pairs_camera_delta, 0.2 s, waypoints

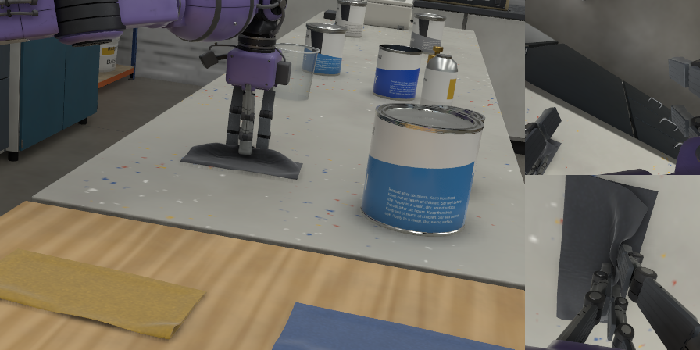R -28 -55 1445, -10 95 29, 18 -27 95, 3. L -415 -303 1486, -11 95 30, -54 -31 78, 128. Camera 412, 11 -95 -30

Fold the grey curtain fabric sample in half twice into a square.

R: position x=-1 y=-9 z=-17 rotation rx=+0.4 ry=-0.1 rz=+0.4 grip=+4 | L: position x=+0 y=+0 z=+0
